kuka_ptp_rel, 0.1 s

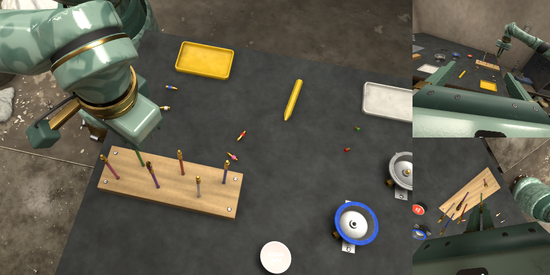R joints 114 29 -89 71 137 -120 -23, 626 -197 141, 1 0 -100, -96 -28 -1, 7. L joints -5 61 36 139 119 -44 172, 454 257 240, 66 -74 -10, -74 -67 6, 110. Torso joints 204. Camera 861 -239 627, -32 24 -92, 60 80 0

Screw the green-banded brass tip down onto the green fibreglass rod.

R: PTP_REL {A1 1.58, A2 -0.22, A3 -2.83, A4 -0.05, A5 0.80, A6 1.98, A7 11.59}
R: GRIP(5.2)
L: PTP_REL {A1 -0.02, A2 -0.04, A3 0.05, A4 0.00, A5 0.05, A6 -0.05, A7 -0.03}
